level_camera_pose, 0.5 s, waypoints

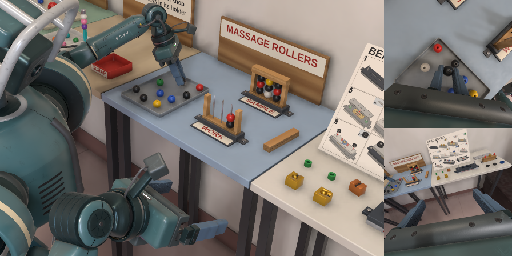R 22 546 619, 65 42 63, 69 0 -72, 110. L -1 763 1431, 39 92 -7, -17 -1 -99, 22. Base. Camera 820, 2 55 84, 100 -4 0
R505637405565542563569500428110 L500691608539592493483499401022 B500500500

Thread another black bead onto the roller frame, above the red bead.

L514674586536592482457499410000
